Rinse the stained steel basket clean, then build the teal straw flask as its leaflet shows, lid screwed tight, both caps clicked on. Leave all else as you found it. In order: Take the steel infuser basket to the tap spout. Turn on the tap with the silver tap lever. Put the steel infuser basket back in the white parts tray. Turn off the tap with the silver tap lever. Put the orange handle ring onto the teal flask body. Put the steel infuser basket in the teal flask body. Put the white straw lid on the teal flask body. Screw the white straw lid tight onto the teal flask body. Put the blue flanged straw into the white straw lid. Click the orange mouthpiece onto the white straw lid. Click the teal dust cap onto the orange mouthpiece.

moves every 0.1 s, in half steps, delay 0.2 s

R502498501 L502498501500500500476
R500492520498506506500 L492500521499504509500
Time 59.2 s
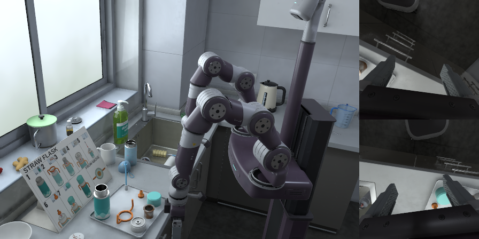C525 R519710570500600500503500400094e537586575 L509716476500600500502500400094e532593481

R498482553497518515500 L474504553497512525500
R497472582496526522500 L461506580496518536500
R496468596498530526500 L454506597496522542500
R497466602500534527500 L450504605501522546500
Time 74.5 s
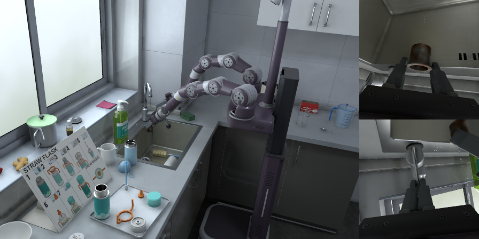C525 R471718773410541487515501401007e554636763 L462744743449575543435500424048e531654685

R509494494
hold
hold
hold
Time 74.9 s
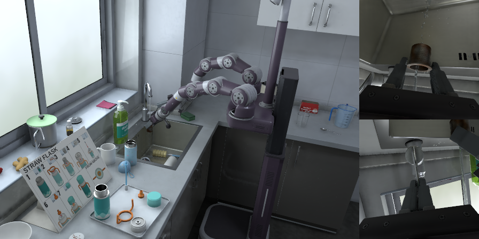C525 R472718773407533487514501401007e554638764 L462744743449575543435500424048e531654685

hold
hold
hold
hold
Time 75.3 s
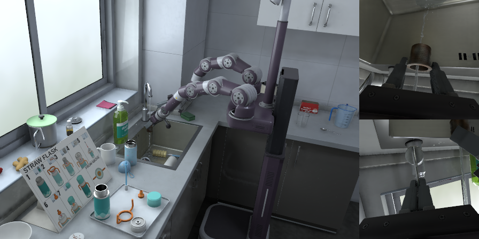C525 R472718773406533487514501401007e554638764 L462744743449575543435500424048e531654685

hold
hold
hold
hold
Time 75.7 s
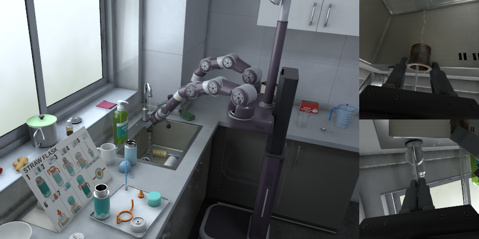C525 R472718773406533487514501401007e554638764 L462744743449575543435500424048e531654685

hold
hold
hold
R506494495497498500500
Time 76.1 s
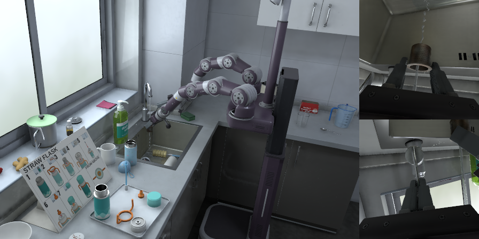C525 R472718773406533487514501401007e554638764 L462744743449575543435500424048e531654685

hold
hold
hold
hold
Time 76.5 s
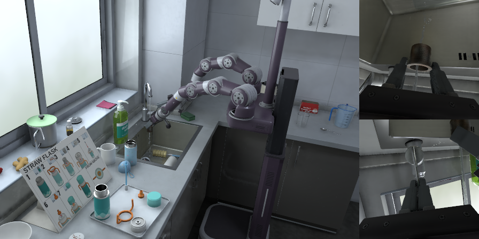C525 R472718773406533487514501401007e554638764 L462744743449575543435500424048e531654685

hold
hold
hold
hold
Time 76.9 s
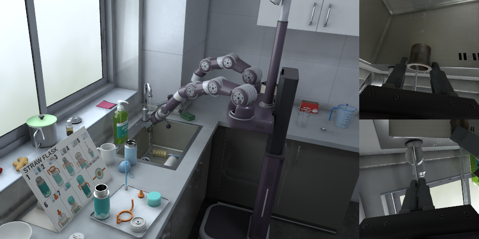C525 R472718773406533487514501401007e554638764 L462744743449575543435500424048e531654685

hold
hold
hold
hold
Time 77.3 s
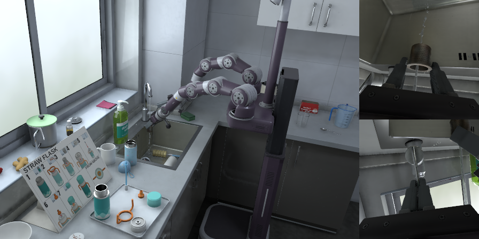C525 R472718773406533487514501401007e554638764 L462744743449575543435500424048e531654685

hold
hold
hold
hold
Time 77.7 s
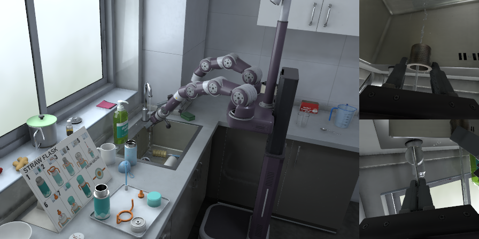C525 R472718773406533487514501401007e554638764 L462744743449575543435500424048e531654685

hold
hold
hold
hold
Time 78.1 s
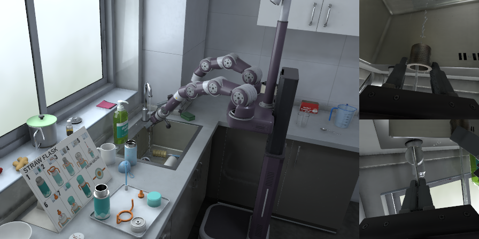C525 R472718773406533487514501401007e554638764 L462744743449575543435500424048e531654685

hold
hold
hold
hold
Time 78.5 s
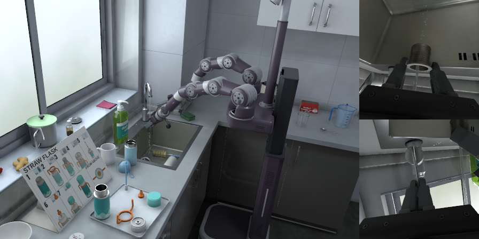C525 R472718773406533487514501401007e554638764 L462744743449575543435500424048e531654685

hold
hold
hold
hold
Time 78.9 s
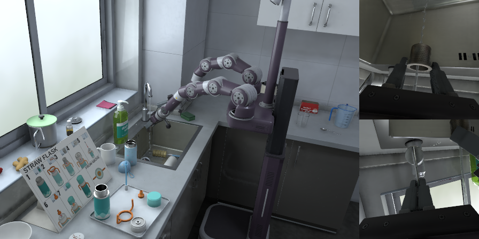C525 R472718773406533487514501401007e554638764 L462744743449575543435500424048e531654685

hold
hold
hold
hold
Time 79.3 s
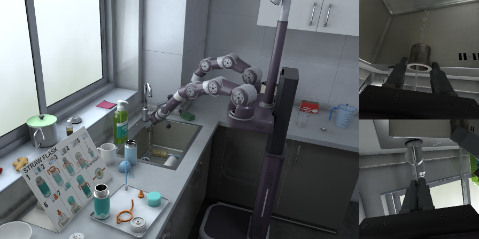C525 R472718773406533487514501401007e554638764 L462744743449575543435500424048e531654685

hold
hold
hold
hold
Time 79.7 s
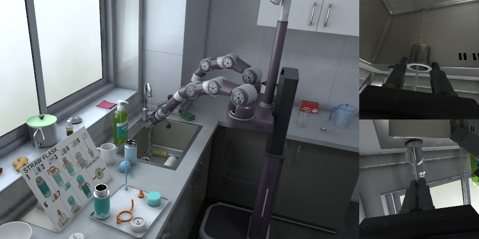C525 R472718773406533487514501401007e554638764 L462744743449575543435500424048e531654685

hold
hold
hold
hold
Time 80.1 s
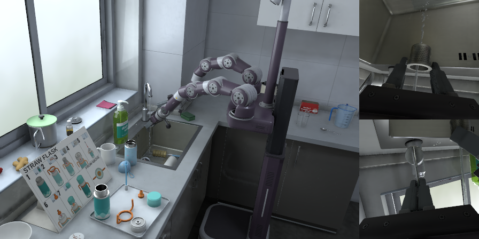C525 R472718773406533487514501401007e554638764 L462744743449575543435500424048e531654685

hold
hold
hold
hold
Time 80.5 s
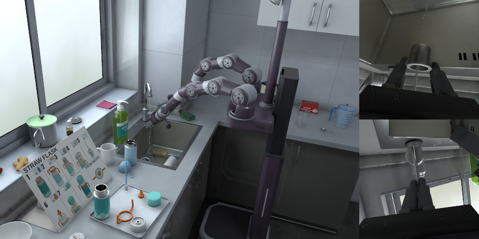C525 R472718773406533487514501401007e554638764 L462744743449575543435500424048e531654685

hold
hold
hold
hold
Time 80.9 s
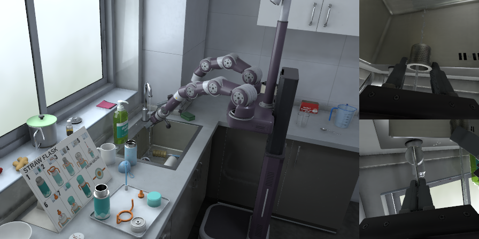C525 R472718773406533487514501401007e554638764 L462744743449575543435500424048e531654685

R499494492498498489500
R491494491502498477500
R487496491504498471500
R487496491503498472500
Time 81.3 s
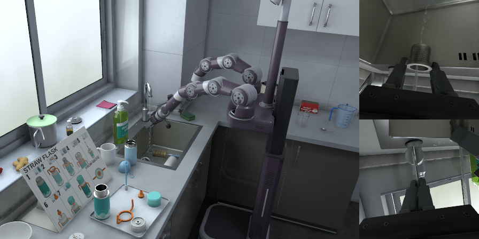C525 R471718773409540487514501401007e553635763 L462744743449575543435500424048e531654685

R488498489503498472500
R488500489502498474500
R494498491502500484500
R499498492
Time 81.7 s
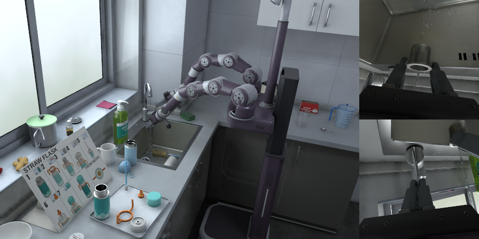C525 R468718773420559488515501401007e551629760 L462744743449575543435500424048e531654685

hold
hold
hold
hold
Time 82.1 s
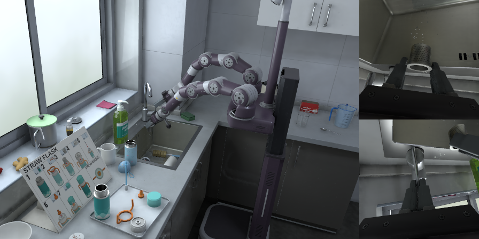C525 R468718773421560489515501401007e551629760 L462744743449575543435500424048e531654685

hold
hold
hold
hold
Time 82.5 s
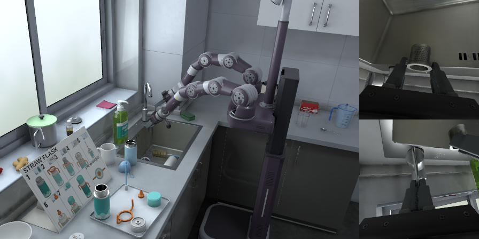C525 R468718773421560489515501401007e551628760 L462744743449575543435500424048e531654685

hold
hold
hold
R502498497500500500500
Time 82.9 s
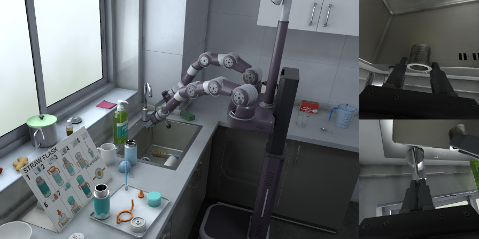C525 R468718773421560489515501401007e551628760 L462744743449575543435500424048e531654685

hold
hold
R501498496
R502498497
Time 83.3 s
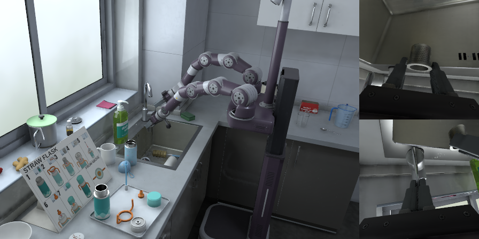C525 R468718773421560489515502401007e551628760 L462744743449575543435500424048e531654685

hold
hold
hold
hold
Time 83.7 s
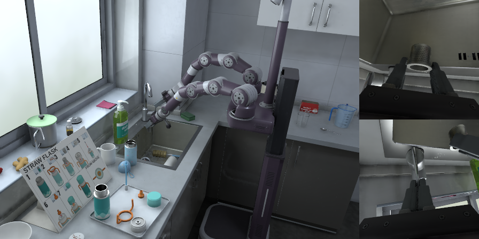C525 R468718773421560489515502401007e551628760 L462744743449575543435500424048e531654685

R502498497500500500527
hold
R501496498
hold
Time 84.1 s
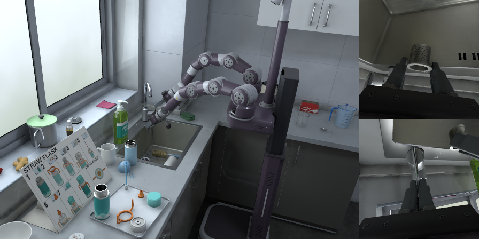C525 R468719773421560489515502401033e551628760 L462744743449575543435500424048e531654685

R511490498498500499500
R530474497
R549464494498502499500 L508484493
R568462485498510496500 L520460483
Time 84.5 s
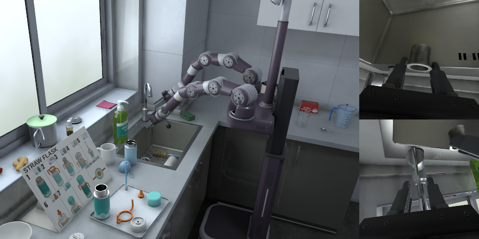C525 R470716773421561489514501401034e552625760 L462744743449575543435500424048e531654685

R579462476500516493500 L535444466498498496500
R584462470500520493500 L549444444494498491500
R585466468500522493500 L559450427491498489500
R585468468500522493500 L563454420489496487500
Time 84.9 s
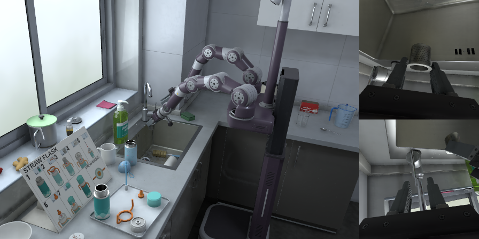C525 R486708769423563497504500400034e559610756 L469734736451577541436500423048e531636684

R585468468499522494500 L563456420488494486500
R585466468501524496500 L562458419488494486500
R585466468501524496500 L563458417489494485500
R584466470500522497500 L564458416489494485500
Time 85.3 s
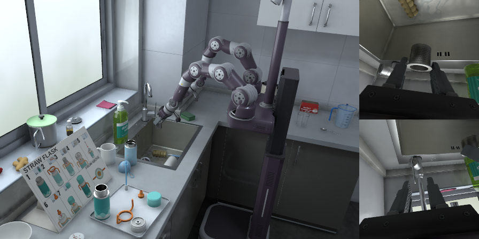C525 R505701762426566510486500401034e567597748 L482724719456583534439500421048e535616678

R574470473501520498500 L565458418489494485500
R558476478503516500500 L565456418491494486500
R538484486501510498500 L563456417491492486500
R518494493 L563458417489492485500
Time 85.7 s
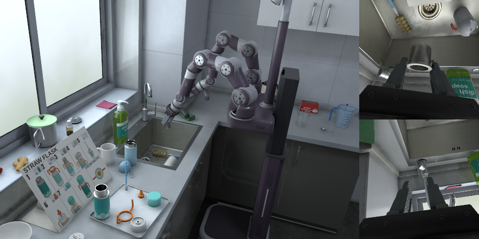C525 R520695757428567521472500404034e574589740 L496715701464589526442501418048e540600670

R506498499500502500500 L565458418489490485500
L563456420489490485500
L563456417489488485500e547448453
L564456416491486486500
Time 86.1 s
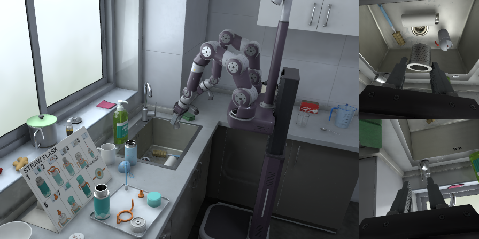C525 R522694756429567523470500405034e575588739 L508707686471594519447501415048e548587660

L560460425492488487500
R501498498 L547468440494490488500
L530480460495492489500
L513490479
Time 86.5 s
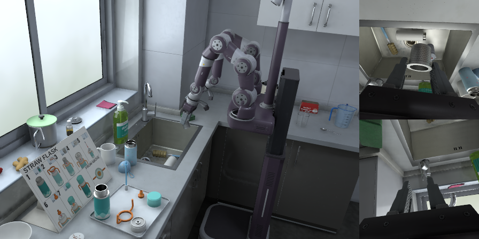C525 R523694756429567523470500405034e576588739 L522698669479597511456500410048e558578651

hold
hold
hold
R503494500 L501494498
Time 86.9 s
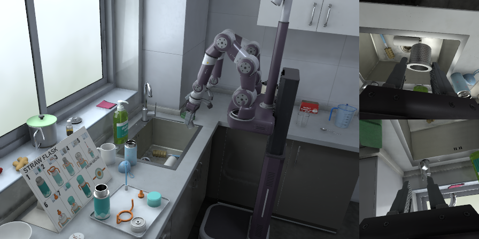C525 R522694756429567523470500405034e576588739 L523697667481598509457500410048e559577649

R503486500e500488500 L503484500e500486500
R503476500e497478500 L503476500e498476503
R501476498e497478500 L503478500e496478502
hold
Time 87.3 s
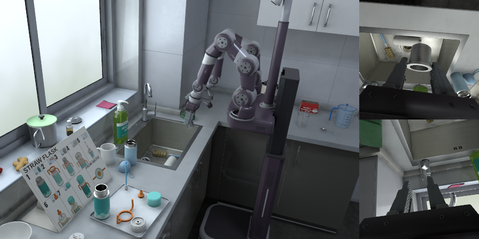C525 R522691756429567523470500405034e576585739 L523694666481598509457500410048e559574649

hold
L501498498
hold
hold
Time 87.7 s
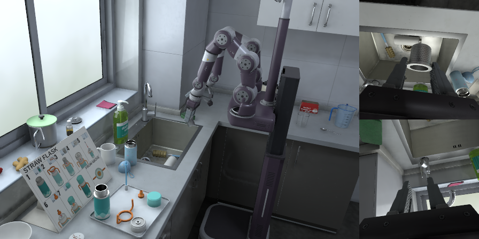C525 R522690756429567523470500405034e576584739 L523693667481598509457500410048e559573649

hold
B500504501
B501511502
B501519502
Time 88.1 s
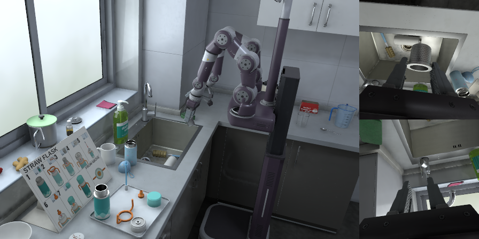C525 R522690756429567523470500405034e575584738 L523692666481598509457500410048e559573649

B501526503
B502533504
B502539505
B502545506
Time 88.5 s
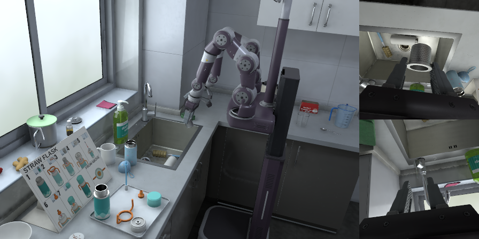C525 R518690744429567522471500404034e571584727 L519692655481598509458500409048e555573638

B502551506
B503556507
B503560508
B503564508
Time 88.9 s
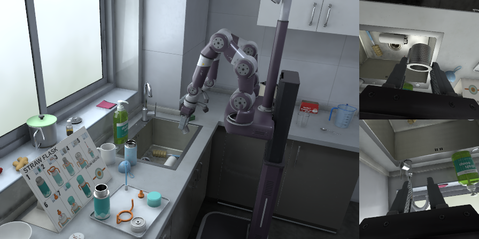C525 R510690726429567521472500404034e563584706 L514692636481598509460500409048e549573616

B503567508
B503570508
B503571509
B503572509
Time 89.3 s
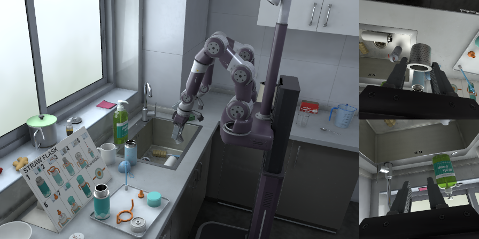C525 R499690696428567519475500403034e552584677 L505692607481598508462500408048e540573587

B504572509
B504571509
B503569509
B503567508
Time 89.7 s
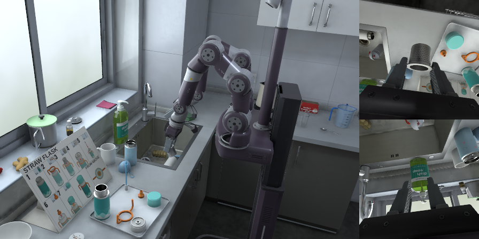C525 R487690659428567517477500403034e541584646 L495692570480598508465500406048e532573556

B503564508
B503560507
B503555507
B502550506
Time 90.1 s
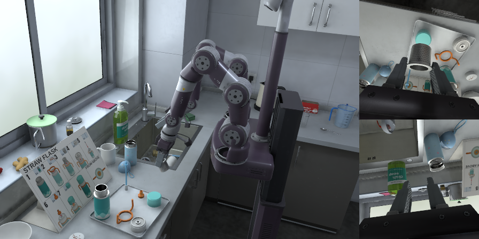C525 R478690629427567515480500402034e533584618 L488692540480598507467501406048e526573527

B502545506
B502539505
B502532504
B501525503
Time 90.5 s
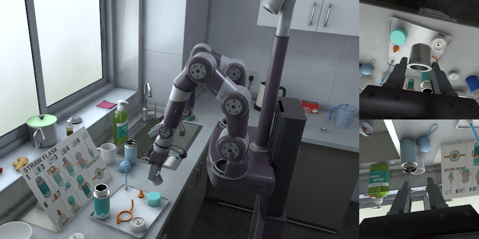C525 R472690610427567514481500402034e527584597 L484692521480598507469501405048e522573507

B501518502
B500510501
hold
hold
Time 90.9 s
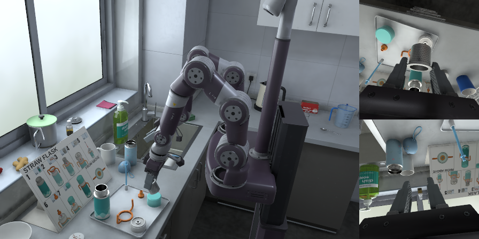C525 R470690599427567514482500402034e525584589 L482693510480598507469501405048e520573498

hold
hold
hold
hold
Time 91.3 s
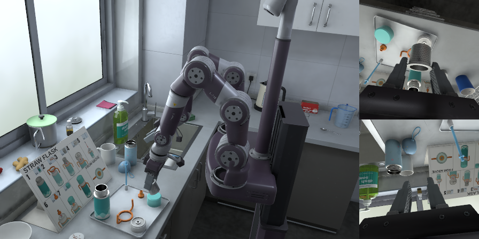C525 R470690599427567513482500402034e525584589 L482692511480598507469500405048e520573498

hold
Re499500502 Le510504497
hold
L502512504502502504500
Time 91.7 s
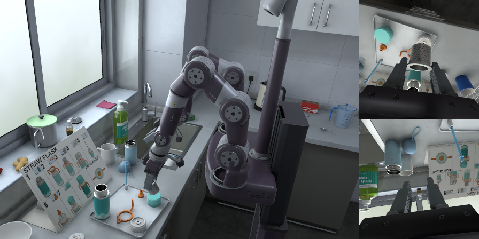C525 R470690599427567513482500402034e525584589 L482692511480598507469500405048e521573498

L502528511505504511500
L501532513505504514500
L502524511505504511500
L502520511504504508500
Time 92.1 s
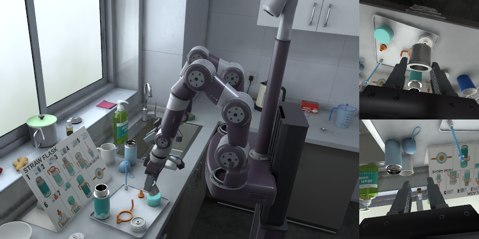C525 R470690599427567513482500402034e525584589 L482698512474596509468500405048e522578499

L501520508504504508500
L499520504503504510500
L501520508503504510500
L505518511504504508500
